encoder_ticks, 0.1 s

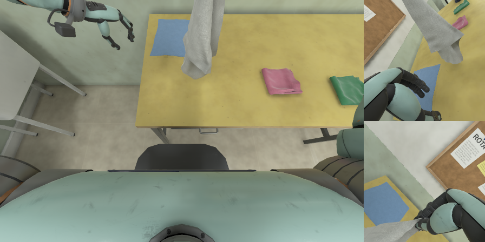R joints 108 46 -45 100 122 -142 123, 501 -68 1254, 13 -1 -99, 99 -1 13, 0, tips 11 38 104, 18 39 105, 3 40 106. L joints 145 74 -144 117 -44 19 148, 483 182 1044, 5 -7 -100, -63 77 -9, 36, tips 13 -15 104, 18 -64 105, 3 -64 105. Torso joints 230. Base. Head 0 63. Camera 126 1 1325, 32 0 -95, 0 -100 0
3280,2568,1540,3181,3436,435,3445,0,11,38,104,18,39,105,3,40,106,3697,2892,409,3382,1550,2268,3736,36,13,-15,104,18,-64,105,3,-64,105,230,0,0,2048,2047,2765

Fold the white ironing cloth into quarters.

3280,2568,1541,3181,3436,435,3445,0,18,70,84,14,17,91,5,26,97,3697,2892,409,3382,1550,2268,3736,36,13,-15,104,18,-64,105,4,-64,105,230,0,0,2048,2047,2764
